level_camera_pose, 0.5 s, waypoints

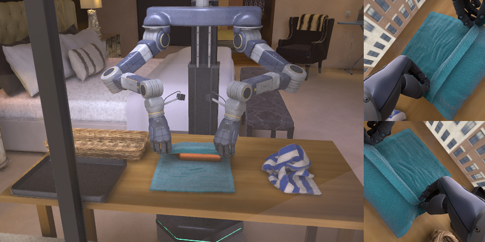R -64 555 1128, 5 94 34, 22 32 -92, 0, tips 14 41 125, 21 55 126, 2 54 127, -13 47 121, -28 49 109. L 139 554 1099, 5 94 34, 47 -32 82, 0, tips 13 -36 123, 18 -44 123, 3 -49 126, -13 -47 121, -28 -49 109. Base. Camera 617, 0 36 93, 100 1 0
R484639532505594534522532408000t500500500i500500500m500500500r500500500l500500500 L535638525505594534547468582000t500500500i500500500m500500500r500500500l500500500 B500500500

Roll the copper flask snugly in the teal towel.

R483646531505593537522535409000t503523491i499487495m502490495 L535646523505593537546465582000t503486495i501508496m502506497
